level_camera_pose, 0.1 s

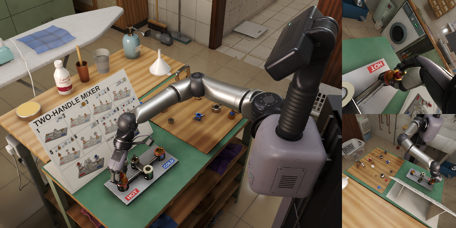R -180 924 696, 1 100 2, -44 2 -90, 23, tips 12 22 104, 20 57 105, 6 57 105, -8 36 47. Base. Camera 1000, -1 67 74, 100 1 0
R455731424501600502456502410023t500500500i500500500m500500500r500500500 B500500500

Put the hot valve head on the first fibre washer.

R455731424500600501418501443008t502518495i499492498m499489496
